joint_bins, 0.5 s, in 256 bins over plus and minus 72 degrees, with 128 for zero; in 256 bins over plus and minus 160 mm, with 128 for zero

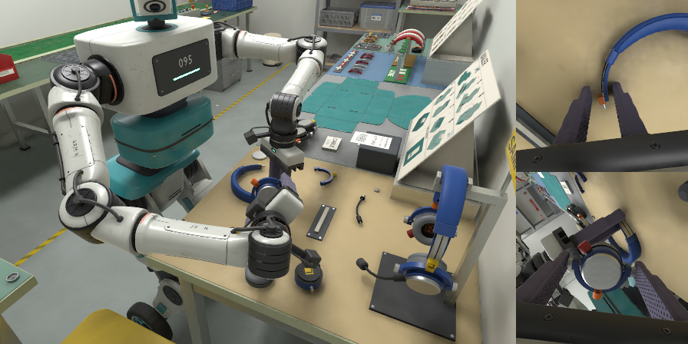R joints 62 36 -60 60 -45 100 -142, 458 -117 125, -46 82 -33, -45 -54 -71, 95. L joints 88 17 -98 97 -91 79 -38, 413 8 18, -2 -5 -100, -87 49 0, 32. Torso joints 287. Base. Camera 746 -636 592, -43 71 -56, 86 52 -1

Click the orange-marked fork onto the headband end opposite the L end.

128 128 128 128 128 128 128 111 128 128 128 128 128 128 128 0 128 128 128 128
